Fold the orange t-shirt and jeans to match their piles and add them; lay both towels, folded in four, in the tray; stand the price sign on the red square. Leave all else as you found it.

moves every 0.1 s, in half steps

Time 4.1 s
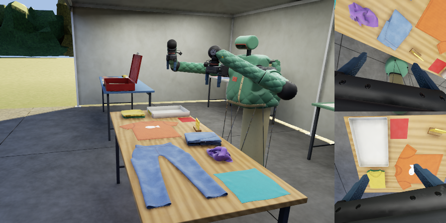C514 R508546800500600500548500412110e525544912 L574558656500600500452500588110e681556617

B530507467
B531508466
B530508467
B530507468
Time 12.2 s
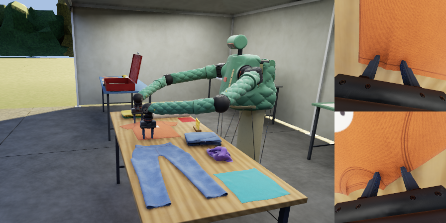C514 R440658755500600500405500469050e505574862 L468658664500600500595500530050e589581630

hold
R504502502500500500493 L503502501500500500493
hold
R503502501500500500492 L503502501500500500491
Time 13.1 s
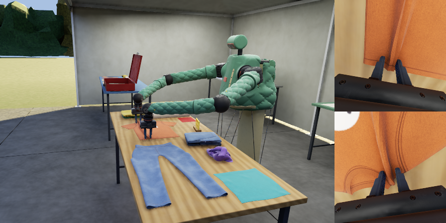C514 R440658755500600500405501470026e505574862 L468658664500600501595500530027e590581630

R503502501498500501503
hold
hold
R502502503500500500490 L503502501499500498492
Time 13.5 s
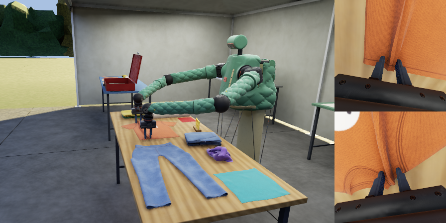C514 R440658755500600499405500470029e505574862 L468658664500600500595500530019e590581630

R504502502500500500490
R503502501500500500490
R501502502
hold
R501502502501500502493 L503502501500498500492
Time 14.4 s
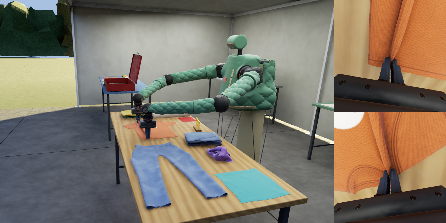C514 R440658755500600500405500470005e505574862 L468658664500600500595500530005e589581630

hold
R501502502
hold
L502502499500500500490
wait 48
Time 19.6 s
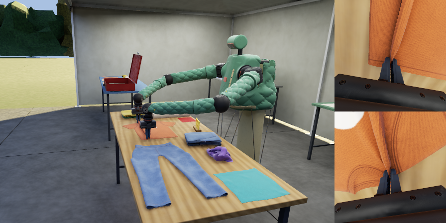C514 R440658755500600500405500470005e505574862 L468658664500600501595500530004e589581630

R501490502 L503488501
R501474502 L502474499
R501456502 L500456500
R499442503 L499440503e480476509
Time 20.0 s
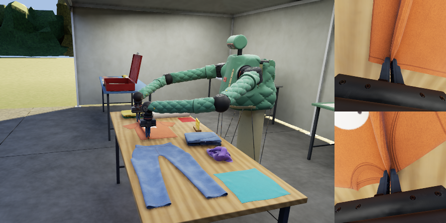C514 R440654755500600500405500470005e504572863 L468654664500600501595500530004e590579629

R498434501 L498434501
R497436499 L497436499
R496440500 L495440498
R493442499 L493440499
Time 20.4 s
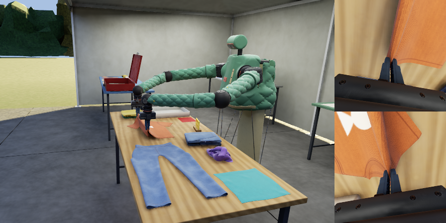C514 R439640755500600500405500470005e503565864 L467640663500600501595500530004e589573628

R493442499 L493440499498500501500
R493440499499500503500 L493440499
R490436499498500505500 L492436498499500503500
R490440499498500505500 L490438499498500505500e479476512
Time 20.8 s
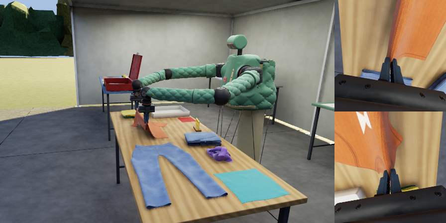C514 R437628754498600499405498470005e503560864 L465628663499600500595501530004e588568628

R489438497498500505500 L487438498498500505500
R487440498 L486440496498500505500
R484440495498500504500 L484440495498500505500
R484440495498500505500 L484440495498500504500
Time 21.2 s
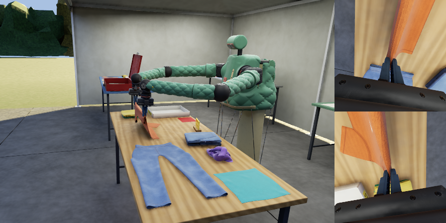C514 R433615753495600498405494470005e502554864 L461615662494600499595506530004e587562627

R482442496498500505500e497474474 L484440495498500504500
R482442496498500505500e497476470 L482442496497500506500e473478522
R479440496498500505500 L480442497497500506500e472474523
R479444496498500505500 L479440496498500505500e468474525
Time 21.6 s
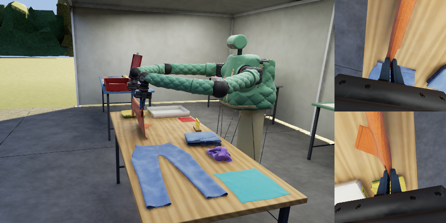C514 R429602751491600497405490470005e502547862 L457602660491600497595510530004e585555629

R477448497498500505500 L479448496498500505500
R476444495497500506500 L475442493498500505500
R477444492498500508500 L476446495498500505500
R475450493498500508500 L476448495498500508500
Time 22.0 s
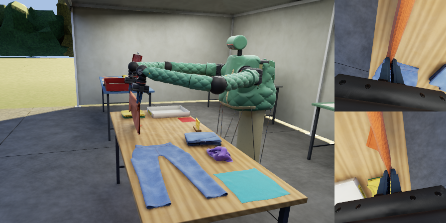C514 R423591750486599496406486470005e502542859 L451591658487599496594513530004e582550631

R473450492498500508500 L473448492496500509500
R471450493498500508500 L470452492496500509500
R467452491498500508500 L466452492496500509500
R463454491498500508500 L465452490498500508500
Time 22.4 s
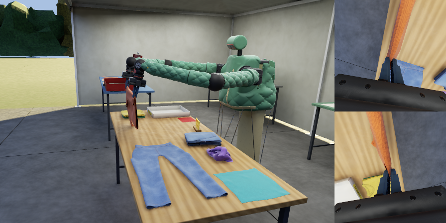C514 R416581748481598494407480470005e502537854 L444581656481598494593520529004e579546634

R466458492498500508500 L466458492498500508500
R471464493498500508500 L470464492497500506500e463482540
R481474495498500505500 L479472496497500506500
R486480499 L487478498
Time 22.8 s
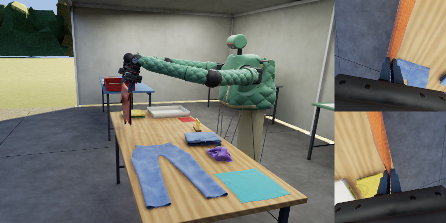C514 R409574745476597493408475470005e502533850 L437574654476597493592525529004e575541638

R494492501499500503500 L495490498
hold
R501496502
hold
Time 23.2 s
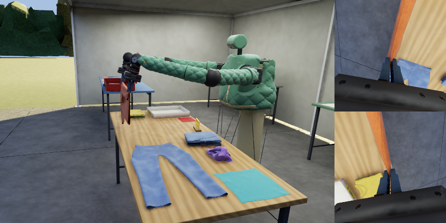C514 R408573745475597492408474470005e502533849 L436573654476597492592525529004e574541639

hold
R504496502
R505496504 L504496502
hold
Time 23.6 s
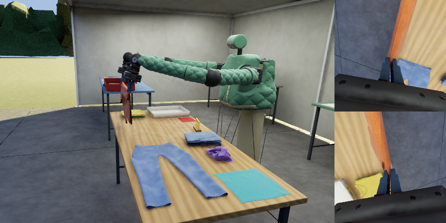C514 R408573745475597492408474470005e502532849 L436573654476597492592525529004e575541639

L504496502
hold
hold
hold
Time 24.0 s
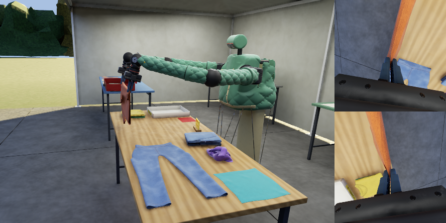C514 R408573745475597492408474470005e502532849 L436573654476597492592525529004e575541638

hold
hold
hold
hold
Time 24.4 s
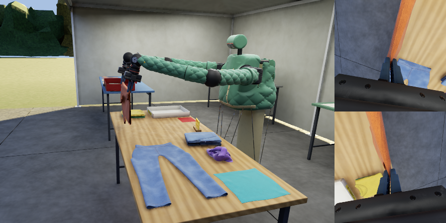C514 R408573745475597492408474470005e502532849 L436573654476597492592525529004e575541638

hold
hold
hold
hold
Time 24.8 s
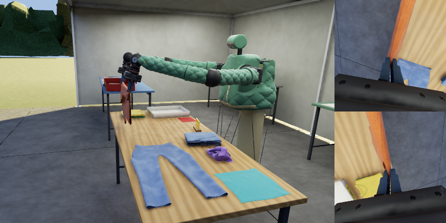C514 R408573745475597492408474470005e502532849 L436573654476597492592525529004e575541638

R505506509 L505506509
R508518514498500501500 L507518517499500503500
R512530521499500503500 L512530521
R517536522499500503500 L517534522499500503500
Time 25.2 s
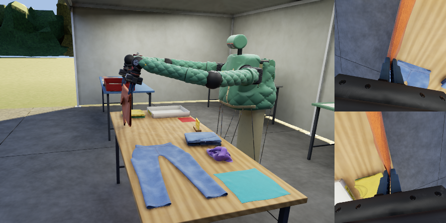C514 R410578748474596492408473470005e502535853 L438578657475596492592527529004e576544637

R525536520498500504500 L523534521498500505500
R531532522498500504500 L530532520498500505500
R537528521498500505500 L536528519498500505500
R541528520498500505500 L541528520e514522488
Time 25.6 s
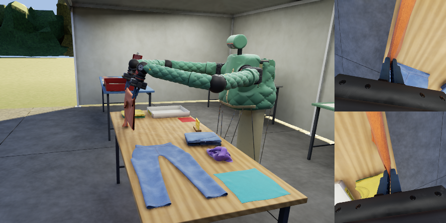C514 R417586752470595491409469471005e502539864 L445586661471595491591531529004e582549631

R543528519499500503500 L545526518500500504500
R543528519499500503500 L546526520498500505500
R542526518498500504500 L542528518
R541530516498500505500 L541530516499500503500
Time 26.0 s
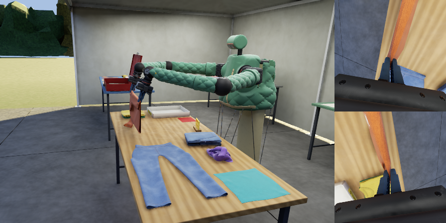C514 R425592756468594490410466471005e504543874 L453592664468594490590533528004e589552625

R542532513498500505500 L540532514498500505500
R542532513498500505500 L541532511498500508500
R539528512498500505500 L539530512499500507500
R537532513498500505500e503518517 L539532512498500505500e519522489
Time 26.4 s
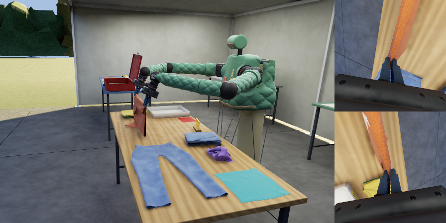C514 R433599758464592489412462472005e505546881 L461600667464593489588538528004e597557620

R537534513498500504500 L538532515498500505500e516518491
R540534514497500506500 L537532513498500505500
R538534515 L537534513498500505500
R537534513498500505500 L537532513497500506500
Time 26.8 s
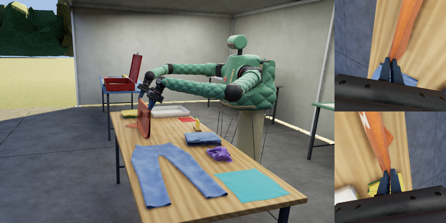C514 R442608761459591487414458472005e507549887 L470608670460591487586542528004e603561616

R536534512498500505500 L539534512497500506500
R539534512498500505500 L539534512498500505500
R539532512498500505500 L536532512498500505500
R537534513497500506500 L537534513498500505500
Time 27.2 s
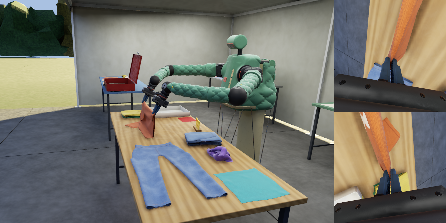C514 R451616764455588486416453473005e509554893 L478617672456589486584546527004e610565613

R537534513497500506500 L539534512499500507500
R539534512498500505500 L539534512498500508500
R539534512498500505500 L537536513497500506500
R537536513498500505500e505520509 L536534512498500505500e512518498
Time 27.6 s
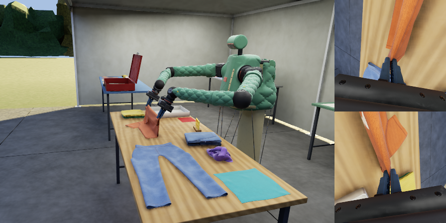C514 R458624766452586485418449474005e511558897 L486624675452586485582551526004e616569611

R535534513498500505500 L536532512498500505500e514516497
R536532512497500506500 L537532513497500506500e514518497
R537534513497500506500 L537534513497500506500
R537536513498500505500 L536534512498500505500
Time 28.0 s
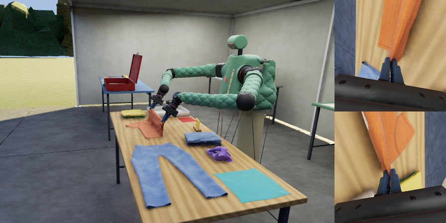C514 R467633769448583483420445475005e513562901 L495633678448584483580555525004e621572609

R536534512498500505500 L536534512499500507500
R536534512498500505500 L536534512498500508500
R537536513499500507500 L536534512497500506500
R537534513498500508500 L537534513498500505500
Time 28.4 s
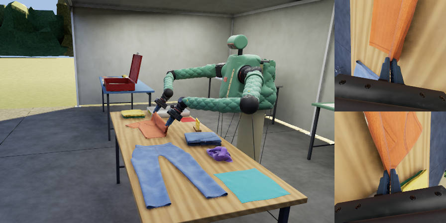C514 R474641771444581482423441475005e515568904 L502641680444581482577559525004e627577608

R537534513497500506500 L537534513498500505500
R537532513498500505500 L537532513497500506500
R539534512498500505500e505522502 L538532511497500506500
R539534512 L539534512498500505500
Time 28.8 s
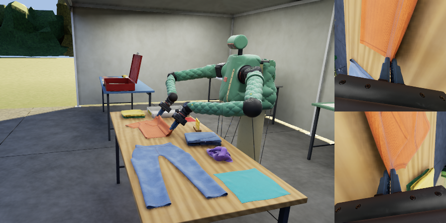C514 R483649774440578481426437476005e518573906 L510649682441578481574562524004e632581607

R534530511499500503500 L534528511
R529526511499500503500 L532526512499500503500
R524518510499500503500 L524516510
R517512506 L516512507499500503500
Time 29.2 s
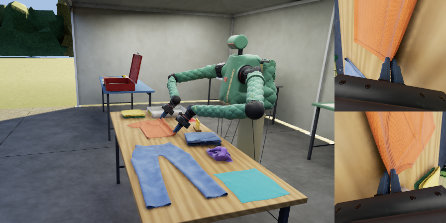C514 R488654776439577480427436477005e519578908 L516654684439577481573564524004e635585607

L506504503
R504500502 L503498501
hold
hold
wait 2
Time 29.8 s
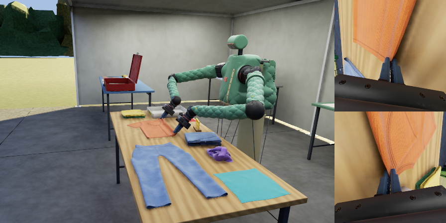C514 R489655776439577481427436477005e520578908 L517655685439577481573564523004e636585607

R500498500
L500498500
hold
hold
hold
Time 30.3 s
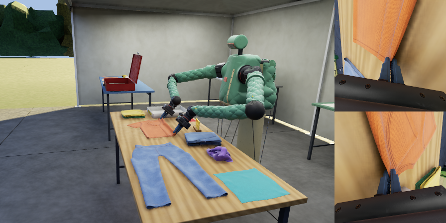C514 R489655776439577481427436477005e520578908 L516655684439577481573564523004e636585607

R501498502500500500522 L503496501500500500522
hold
hold
R501496502
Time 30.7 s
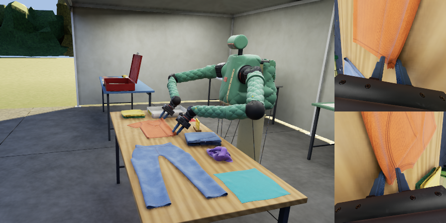C514 R488655776439577481427436477027e520578908 L517655684439577481573564524026e636585607

hold
hold
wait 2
R515492506 L513492507e495492498
R526484509 L526484509e502492496
